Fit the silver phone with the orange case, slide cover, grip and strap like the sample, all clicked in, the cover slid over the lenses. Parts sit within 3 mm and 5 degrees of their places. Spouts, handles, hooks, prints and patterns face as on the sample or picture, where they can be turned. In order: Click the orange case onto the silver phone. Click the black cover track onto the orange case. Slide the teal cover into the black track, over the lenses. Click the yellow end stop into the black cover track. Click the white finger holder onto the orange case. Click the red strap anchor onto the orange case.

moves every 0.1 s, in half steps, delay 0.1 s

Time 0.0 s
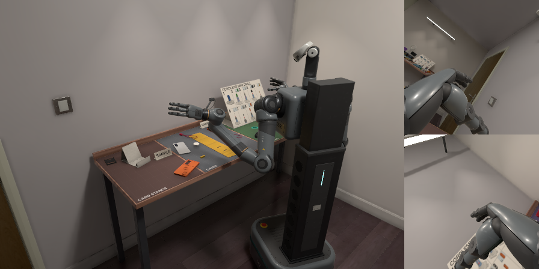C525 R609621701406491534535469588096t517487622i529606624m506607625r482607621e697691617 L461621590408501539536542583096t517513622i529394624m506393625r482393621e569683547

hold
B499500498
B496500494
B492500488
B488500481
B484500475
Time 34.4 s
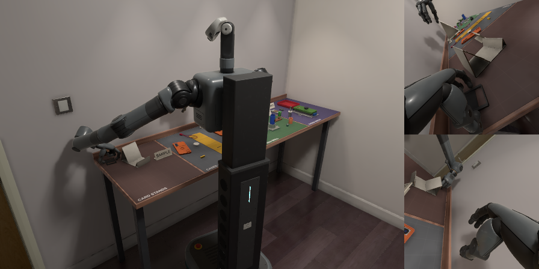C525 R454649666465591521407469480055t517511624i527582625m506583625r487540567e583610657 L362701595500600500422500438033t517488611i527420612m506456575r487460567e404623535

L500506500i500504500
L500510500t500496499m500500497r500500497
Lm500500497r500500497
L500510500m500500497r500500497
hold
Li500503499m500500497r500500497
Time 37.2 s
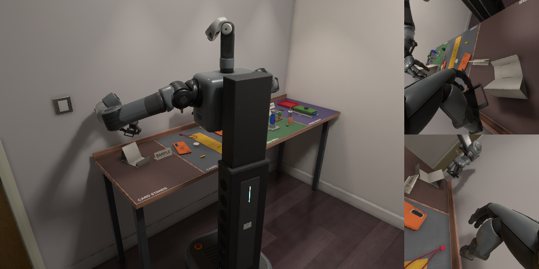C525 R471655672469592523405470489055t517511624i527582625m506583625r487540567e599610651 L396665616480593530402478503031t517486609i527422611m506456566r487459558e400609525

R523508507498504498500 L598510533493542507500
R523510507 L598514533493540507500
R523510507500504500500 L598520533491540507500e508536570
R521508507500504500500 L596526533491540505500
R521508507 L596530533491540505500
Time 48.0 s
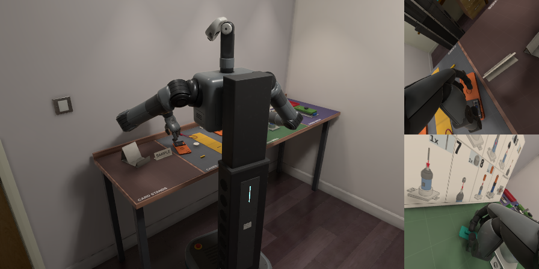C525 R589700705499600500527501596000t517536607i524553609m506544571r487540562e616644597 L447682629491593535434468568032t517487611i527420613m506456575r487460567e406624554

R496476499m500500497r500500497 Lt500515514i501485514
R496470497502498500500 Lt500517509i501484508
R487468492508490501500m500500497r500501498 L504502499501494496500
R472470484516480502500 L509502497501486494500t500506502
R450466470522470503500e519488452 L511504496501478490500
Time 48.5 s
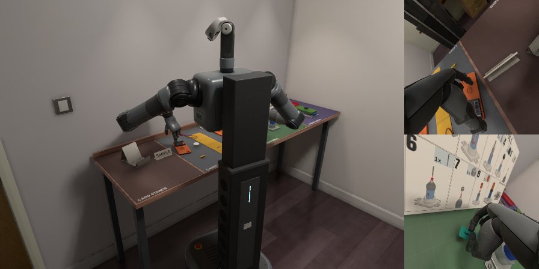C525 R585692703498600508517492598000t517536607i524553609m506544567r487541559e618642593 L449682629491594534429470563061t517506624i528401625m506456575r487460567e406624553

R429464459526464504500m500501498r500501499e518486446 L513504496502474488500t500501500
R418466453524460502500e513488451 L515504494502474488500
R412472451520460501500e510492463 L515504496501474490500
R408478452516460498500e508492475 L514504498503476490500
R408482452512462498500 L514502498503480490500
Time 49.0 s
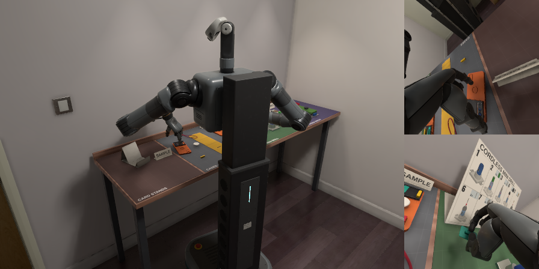C525 R564684693493596525484474595000t517536607i524553609m506545565r487542558e621640582 L452683628492594534414477546062t517507624i528401625m506456575r487460567e407628547

R408484452510462498500 L512502498503480492500
R408488452509462495500 L513504496505480493500
R410490452507464495500 L513504496505482493500
R408492452507464495500 L512504498505482493500
R410494454505464495500 L512502498505482493500
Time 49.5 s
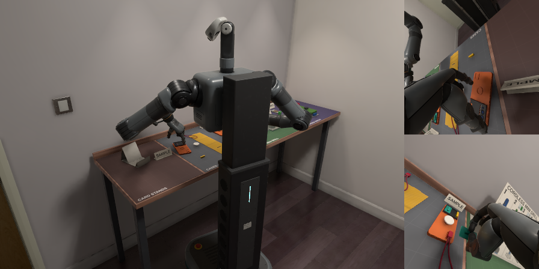C525 R539680680488594531451467581000t517536607i524553609m506545565r487542558e622639583 L456684628493593536406482528062t517507623i528401625m506456575r487460567e408630540

R409494456505464495500 L512502498507482493500
R410498454503462494500 L512504498507482493500
R410500454503462492500e495500562 L513504496505484493500
R410500454503462492500e488502567 L511504496505484493500
R409502456503462494500e479504570 L510504498507482493500
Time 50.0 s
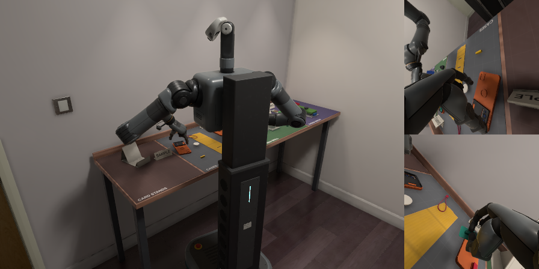C525 R510679666483594530422469554000t517536607i524553609m506545565r487542558e619640598 L459685627492591541401488509062t517507623i528401625m506456575r487460567e410631534

R409506456501462494500 L510504498509482493500
R411508456501460494500 L511506496507482491500
R409510456499458494500 L509506495507482491500
R409512458499458494500 L509506497509480491500
R409516460499456494500 L509508495509480491500
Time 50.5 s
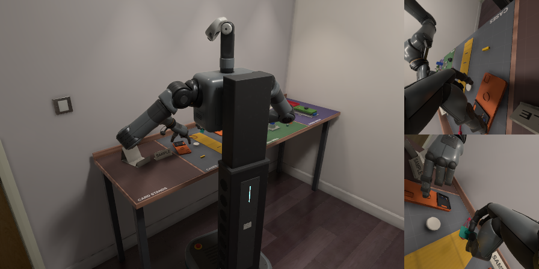C525 R487681655479595525407473524000t517536607i524553609m506545565r487542558e608642618 L462686626492589546400495492062t517507623i528401625m506456575r487460567e412633525

R413520461499454496500 L509508495510480489500
R424522466499456496500 L505508495510480489500
R439520475496462497500 L505510495509482491500
R460516484496472499500 L505508497507488493500
R475510490498482500500 L502504498505492497500
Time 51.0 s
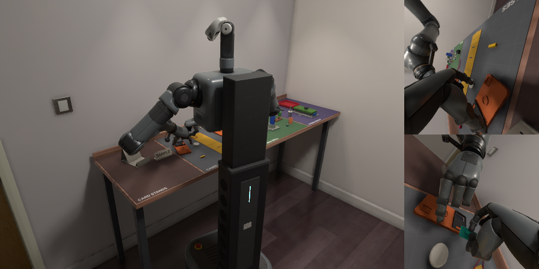C525 R468687645475596515404477487000t517536607i524553609m506545565r487542558e594637636 L463689625491585551403505475062t517507623i528401625m506456575r487460567e417635516

L500500498502496498500
hold
hold
hold
R497510506494498489500 L500516500508500501500
R497520510487494480500 L502528498514500504500
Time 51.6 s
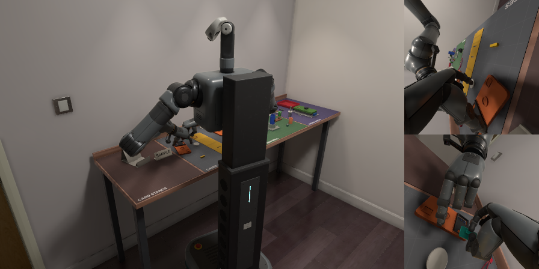C525 R467688645477597512403479485000t517536607i524553609m506545565r487542558e591635640 L464690625491584554404506474062t517507623i528401625m506456575r487460567e418636515

R497524510483494475500 L502534498510500501500
R499524510485496476500 L500532500t500497500i500504500
R499520506489496482500 L500526500t500491500i499509500
R500516502493498491500 L500518498t500489497i499511497
R500510500 L502508498t500492501i500507501m500500499r500500499
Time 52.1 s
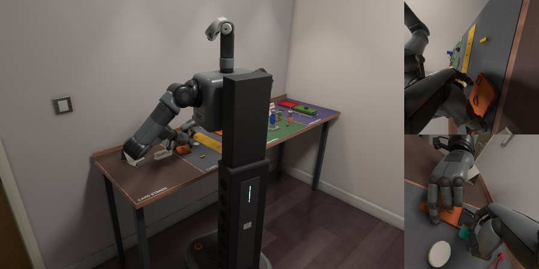C525 R467694646494600501402494482000t517536607i524553609m506545565r487542558e582630648 L464697625490581557404507475053t517501624i528407625m506456575r487460567e422639513

R500506500 Lt501483501i499516501m500500497r500500497
Lt501476501i498522501
Lt501480501i499518500m500500497r500500497
Lt502475499i498525498m500500497r500500497
Lt503472498i498527497m500500497r500500497
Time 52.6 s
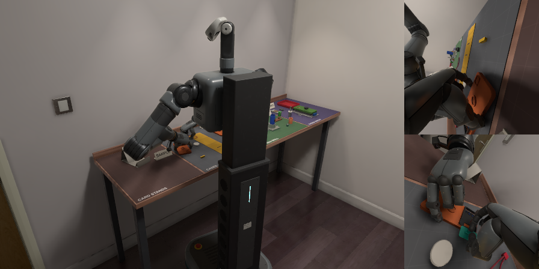C525 R467695646494600500402495482000t517536607i524553609m506545565r487542558e582630647 L464697625491581558404507474048t516498624i527410625m506456571r487459563e422639513

Lt503471498i498528497m500500497r500500497
Rt501504499i500495497 Lt503472498m500500497r500500497
L498504500t504473498i498526497m500500497
Lt504474499i498525498m500500497r500499497
Lt504475499i498524498m500500497
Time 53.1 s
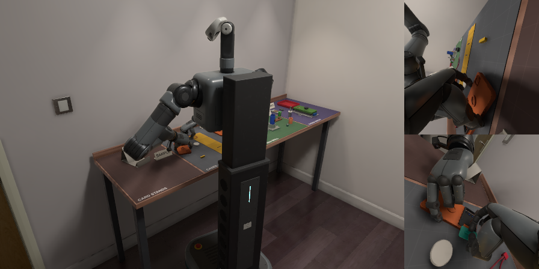C525 R467695646494600500402495482000t517535608i524553609m506545565r487542558e582630647 L464697625491581558404508474047t515497624i527410625m506456566r487459559e422639513

R501502496501506496500 Lt504476499
R499506492501510496500 Lt504477499i498523498m500499498r500499499
R493504491500508498500
R489502494500502498500 Lt504478499i498522499r500499499
R486502496501500494500
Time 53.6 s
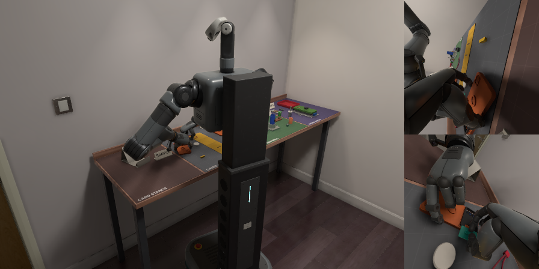C525 R466696645497600501401497487000t517535608i524553609m506545565r487542558e580632646 L464697625491581558404507475048t516497624i528410625m506455563r487458557e422639513

R486504496503500490500
R484504496503500490500 Lt503478500i498521499
R484506498501500492500
R479506495500496498500i500498499 Lt503479500i498520499
R473508492500494502500i500499500 Li498521499
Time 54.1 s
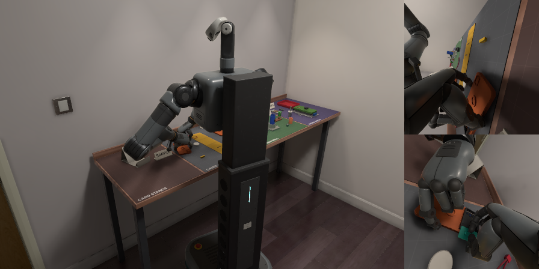C525 R463696644504600503401504486000t517533608i524550607m506545565r487542558e574632647 L464697625490581558404507474049t517499624i527410625m506455563r486457556e422639513

R465508489497494508500 Lt502477499i498521499
R464508486494496511500 Lt502476499i498522498
R466506487494498513500
R465508489496500514500 Li498522499
R467508489497500510500 Lt502477500i498521499
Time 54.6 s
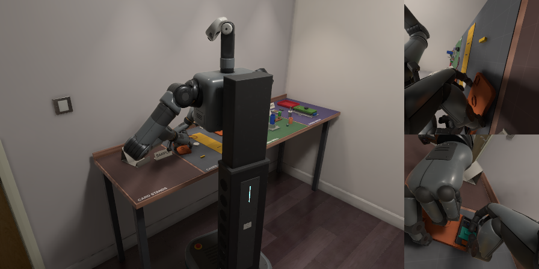C525 R455696641495600500402495483000t517534608i524552608m506545565r487542558e569635645 L464697625490581558404507474049t517499624i527411625m506455563r486457556e422639513

R469508489497498506500
R477506491499496504500 Lt502478500i498520499
R485506494
R488506496
R492506497
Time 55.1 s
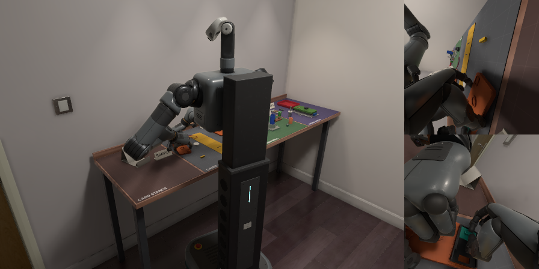C525 R449696639491600499402491481000t517533608i524551608m506545565r487542558e565636645 L464697625490581558404507474050t517499624i527411625m506455563r486457556e422639513

hold
Lt501476500i498520499
L498500502500500500500
hold
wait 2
L498500500500500500500
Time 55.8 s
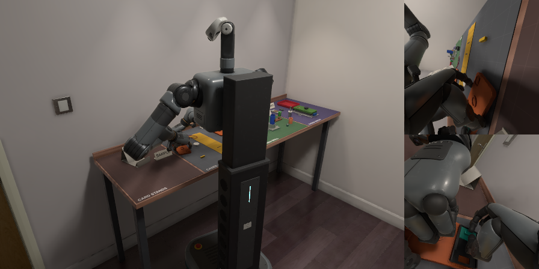C525 R449697639491600499402491481000t517533608i524551608m506545565r487542558e565636645 L463697625490581557404507473050t517499624i527411625m506455563r486457556e422639512

hold
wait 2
Ri500499500 L502500502t501477500i498519499
R502502500t501503499 L504502503500504500500t500489500i499509500
R506498503t500499500i500501500 L504504503t500499500i500499500
R506496503 L504502503498504500500t500501500
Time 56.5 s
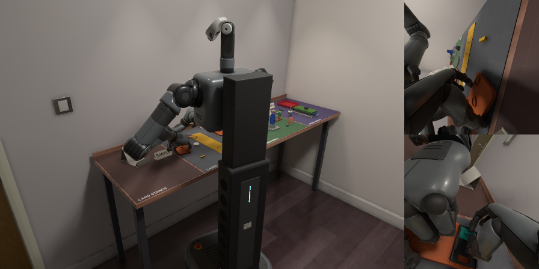C525 R449696639491600498402491481000t517534608i524552608m506545565r487542558e566635645 L463697625490581558404507473051t517501623i527412625m506455563r486457556e422639512

R506494503t500497500i500502499 L502500500i500497500
R506490503t500497500i500503500m500500501 L502490500500502502500t500501500i500497500
R504484503t500496500i501508501m500499504r500499503 L500476500t500502500i500496500
R500478500t500499500i501508501m500499506r500499505 L500458500t500505500i501493500m500501505r500501504
R500472500t500501500m500499507r500498506 L500448500t500495501i500503499m500501512r500502510
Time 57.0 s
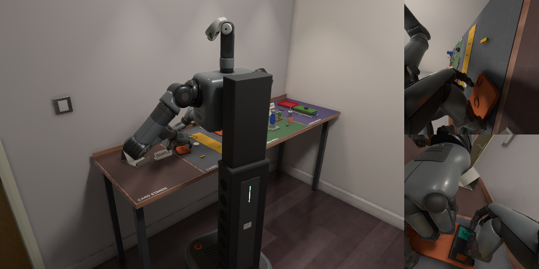C525 R450693640491600498402491481004t517530608i525557608m506544567r487541560e567634646 L464693625490581557403506475056t517504623i528407625m506455563r486457556e420637513

R502458502500500502500m500500505r500499505 L502458498498504502500t500489497i499512491m500501511
R503444505501500504500m500500504r500500504 L507472497494508501500t500487493i499512490
R505426509501500506500 L513476492491512503500t500489488i499511486
R508410513501500506500r500500501 L520474485487516506500t500489486i499510491
R511402518501502508500 L528476478485522508500t500489491i499511495
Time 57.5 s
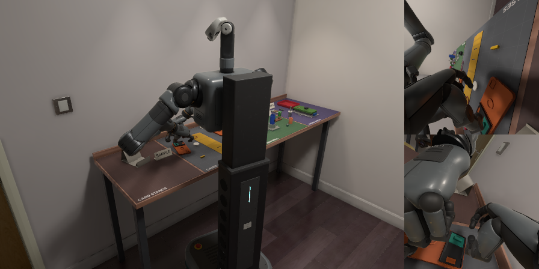C525 R451675641487599499403487481005t517531608i525561609m506544575r487541566e571629650 L467683623493585553401502483032t517488613i527423610m506456575r487459566e415633516

R515400522501504510500 L534480473485528508500t500489495i499510498
R520402527499504510500 L543488466485532508500t500490499i499511500
R524404532499504510500 L550494461482536510500t500490500i499505500
R527410538500506512500 L557504456482542511500t500492500i499504500
R530416543500508512500 L562512453482548511500t500502499i500502499
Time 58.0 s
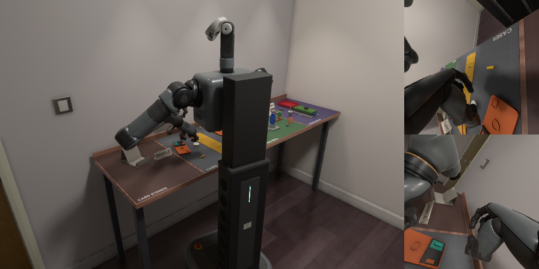C525 R456651648478597500404478485005t517531608i525561609m506544575r487540566e581620654 L477680614499591542401493511011t517474608i526435609m506456575r487459566e411632527

R532424545498510512500 L564520453482550510500t501500498i500508497m500500498r500500499
R532434545498510512500 L559528456483548508500t500501500i500501500m500500499r500500501
R529448539498508512500 L548532463485544506500t500498500m500500501
R522460532499506510500 L536528473487538504500i500498501m500500501
R515474522499506506500 L523520483490526501500t501495498i500505498m500500499r500500498
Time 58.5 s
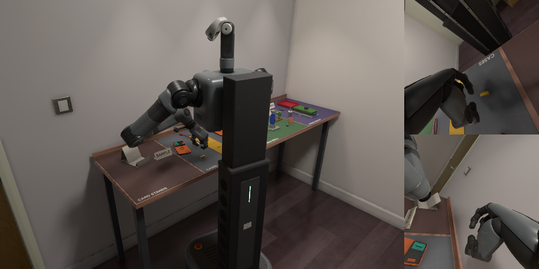C525 R464633660466594501406466493005t517531608i525561609m506544575r487540566e591613654 L492687602506596527416490553009t517473607i525438609m506456575r487459567e415638542

R508484513499504504500 L511514492494516499500t500498500i500499500m500499500r500501500
L505508497m500500501
R500498500 Lm500500501r500500501
R500500500
hold
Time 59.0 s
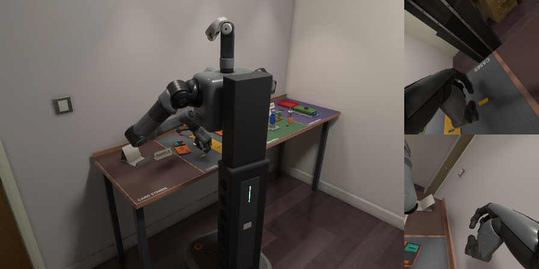C525 R465630663464593502407464495005t517531608i525561609m506544575r487540566e593612653 L495690600509597523422492562007t517470607i525437609m506456575r487460567e416639545

L500502500498500502500
L498514502487500504500
L497526504478500509500
L497532506474500510500
L497534504474500510500
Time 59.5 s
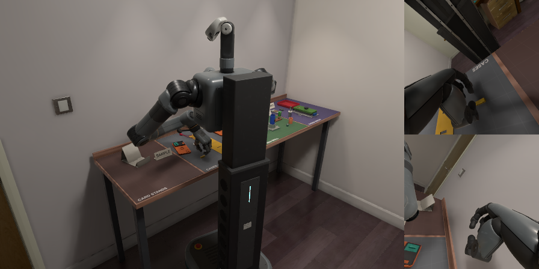C525 R465630663464593502407464495005t517531608i525561609m506544575r487540566e593612653 L494696600503600507422498563007t517470607i525437609m506456575r487460567e419641551

L498530502481500507500
L500522500489500504500t500496500i500502500
L500514500t500494500i500505500
L500508500
L500504500i500505500
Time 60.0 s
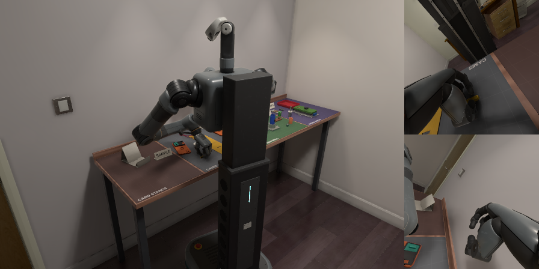C525 R465630663464593502407464495005t517531608i525561609m506544575r487540566e593612653 L494701600500600499422500563000t517465607i525442609m506456575r487460567e422643555

L500502500t500498500i500505500
Li500505500
Lt500502500i500500499
Lt500499499i500501499m500500498r500500499
Lt501497498i500502498m500500497r500500497
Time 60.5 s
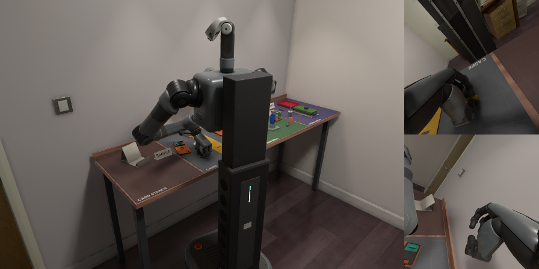C525 R465630663464593502407464495005t517531608i525561609m506544575r487540566e593612653 L494701600500600500422500563000t517465607i525444608m506456575r487460567e422643555

Li500503499m500500497
Li500504499m500500497r500500497
Lm500500497r500500497
L500494500t500497499m500500497r500500497
L500488500m500500497r500500497
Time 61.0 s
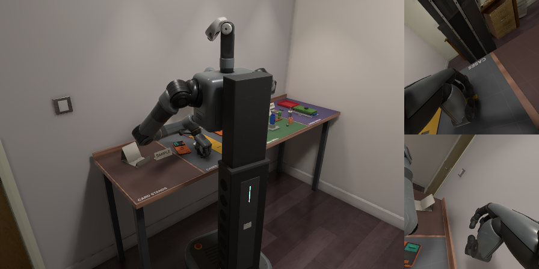C525 R465630663464593502407464495005t517531608i525561609m506544575r487540566e593612653 L494700600500600500422500563000t517465607i525445609m506456569r487460561e422643555

L500478500i500504498m500500497r500500497
L498470500502498500500
L486472498509494495500t501496499m500500497r500499498
L470478498518490489500
L456476499525482481500
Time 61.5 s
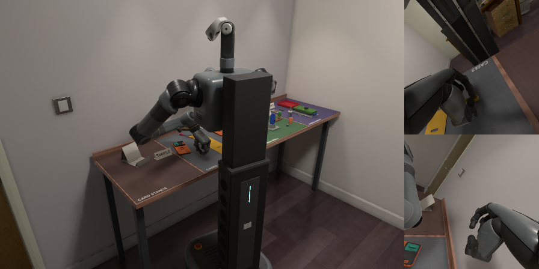C525 R465630663464593502407464495005t517531608i525561609m506544575r487540566e593612653 L491694600503600507420499560000t517464607i525446609m506456565r487459558e417640549

L447470506528472476500
L442468520526466474500
L442468536522462475500e493478414
L446470553516458476500e505492438
L450476561509454479500
